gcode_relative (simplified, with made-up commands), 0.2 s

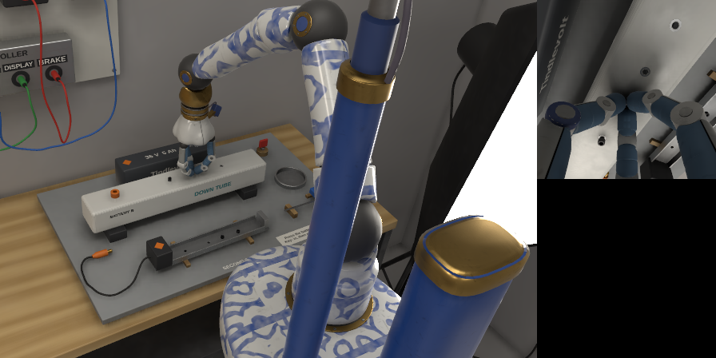R 537 50 940, 0 -1 -100, -100 -3 0, 3, tips 0 -10 146, 9 4 146, -7 5 146. Base. Camera -475 548 1797, 65 -46 -61, -50 -86 11

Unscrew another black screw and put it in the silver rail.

G91 G1 X0.1 Y-0.2 Z3.5 A0.1 B0.1 C3.4 S0.0
